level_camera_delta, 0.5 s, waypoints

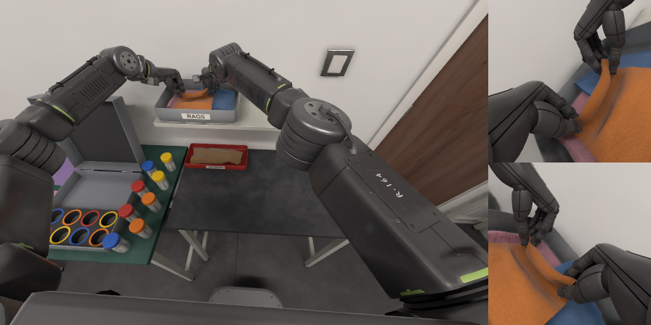R -125 336 584, -19 96 18, -39 -24 89, 1, tips 13 32 105, 18 45 106, 3 46 106, -11 40 102, -24 43 92. L -225 344 591, 18 97 18, -48 24 -85, 0, tips 15 -33 106, 19 -47 107, 3 -45 106, -10 -41 102, -23 -43 92. Base. Camera 709, 0 78 63, 100 0 0

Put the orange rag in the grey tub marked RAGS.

R500494502500500500513t500495499i499506499m500505499r500510500l500510500 L500494502500500500511t497505498i499496498m500494499r500492499l500491500 B500500500
